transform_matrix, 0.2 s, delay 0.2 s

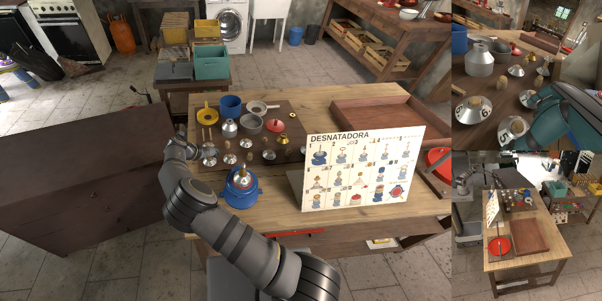R 587 165 65, 43 -1 -90, 2 -100 2, 50, tips 13 -3 104, 13 82 105, 5 36 62. Base. Head -6 49. Camera 18 152 741, 66 -7 -75, -10 -99 0
matrix: 0.902 0.020 0.432 0.587 0.026 -1.000 -0.010 0.165 0.432 0.020 -0.902 0.065; gripper: 0.050; thumb: 0.013 -0.003 0.104; index: 0.013 0.082 0.105; middle: 0.005 0.036 0.062
base: 0.000 0.000 0.000
head: -0.101 0.852

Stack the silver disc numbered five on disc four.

matrix: 0.901 0.028 0.432 0.587 0.035 -0.999 -0.007 0.165 0.432 0.021 -0.902 0.056; gripper: 0.049; middle: 0.005 0.036 0.061
